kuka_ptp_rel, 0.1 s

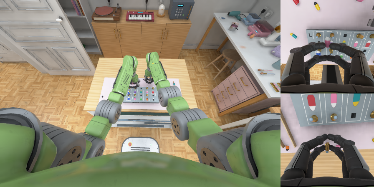R joints -13 38 14 40 143 113 69, 633 -71 61, 0 0 -100, 4 100 0, 0, tips 18 -5 146, 18 7 146, -18 11 147, -18 -12 147. L joints -15 3 61 37 136 126 -119, 546 73 104, 0 0 -100, 0 -100 0, 8, tips 18 12 130, 18 -12 132, -18 -6 130, -18 6 130. Torso joints 780. Base. Camera 101 2 789, 48 1 -88, 2 -100 0

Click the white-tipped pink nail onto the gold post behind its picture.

R: GRIP(0.2)
R: SET_index({index_x 0.0, index_y 2.1, index_z 0.4})
L: PTP_REL {A1 1.18, A2 -0.81, A3 0.64, A4 0.26, A5 -0.08, A6 0.13, A7 -1.26}
L: GRIP(0.0)
